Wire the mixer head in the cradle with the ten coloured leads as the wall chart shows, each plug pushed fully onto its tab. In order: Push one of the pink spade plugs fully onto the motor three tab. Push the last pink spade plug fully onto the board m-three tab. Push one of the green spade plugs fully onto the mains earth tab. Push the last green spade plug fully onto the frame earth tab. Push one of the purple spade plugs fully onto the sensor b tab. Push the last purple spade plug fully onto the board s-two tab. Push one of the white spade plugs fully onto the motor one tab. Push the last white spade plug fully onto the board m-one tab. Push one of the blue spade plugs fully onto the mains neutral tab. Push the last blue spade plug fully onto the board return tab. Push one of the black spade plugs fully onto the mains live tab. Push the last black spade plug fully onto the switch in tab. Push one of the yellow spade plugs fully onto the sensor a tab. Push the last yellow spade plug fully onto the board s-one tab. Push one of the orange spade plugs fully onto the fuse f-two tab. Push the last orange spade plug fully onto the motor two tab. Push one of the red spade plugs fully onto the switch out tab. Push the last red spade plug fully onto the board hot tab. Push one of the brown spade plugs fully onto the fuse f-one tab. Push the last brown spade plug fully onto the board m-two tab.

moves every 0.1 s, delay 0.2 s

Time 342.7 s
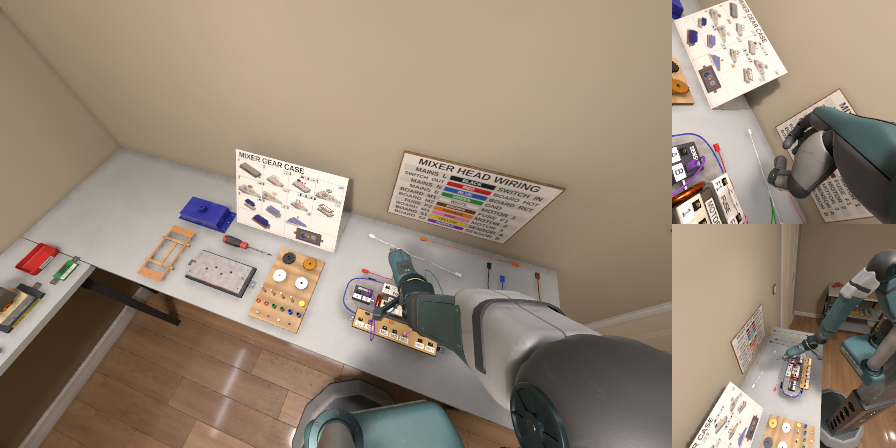C558 R544672322512597521491480597004t518533606i518561607m506543573e542545247 E582558

R503513551497514514500t501510495i502490495m500500498
R504513553497514514500t500498501i500499501m500500501
R504513552497514514500t501508497i502492497m500500498
R504515552497515514500t499494504i498506504m500500502
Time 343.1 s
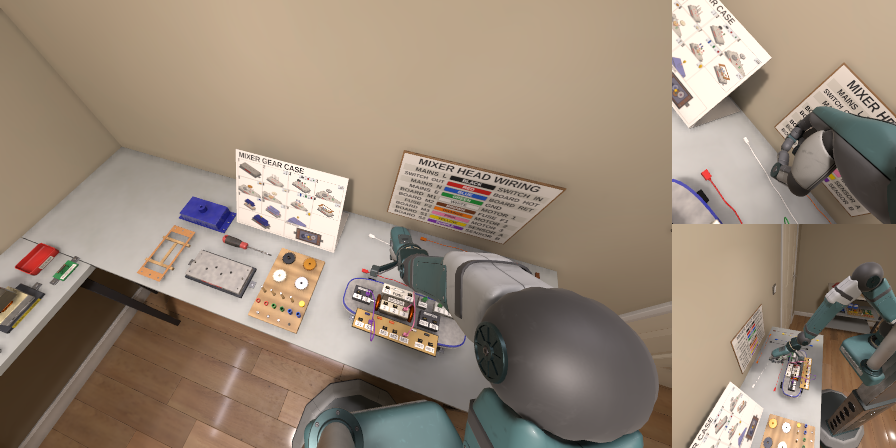C558 R545678343497599515512485598000t518541603i520554604m506543572e543554257 E582558

R504519551497514513500i498506503
R503526546498512511500i498506503
R503534540499510509500
R503541530499507506500
